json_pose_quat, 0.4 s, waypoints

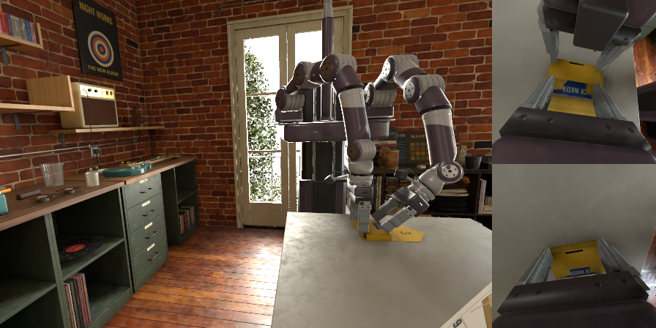R 434 -19 895, 1 0 -100, -100 10 -1, 87. L 442 47 898, -6 -74 -67, -100 9 -1, 72. Base. Camera 1190 -309 1211, -98 -7 -16, -6 100 -4
{"right": {"position": [0.434, -0.019, 0.895], "rotation": [0.004, -0.673, 0.740, -0.001], "gripper": 0.087}, "left": {"position": [0.442, 0.047, 0.898], "rotation": [0.296, 0.618, -0.675, 0.275], "gripper": 0.072}, "base": [0.000, 0.000, 0.000]}

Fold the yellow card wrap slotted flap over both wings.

{"right": {"position": [0.434, -0.021, 0.887], "rotation": [0.004, -0.672, 0.740, -0.002]}, "left": {"position": [0.443, 0.066, 0.915], "rotation": [0.251, 0.634, -0.693, 0.235], "gripper": 0.067}}
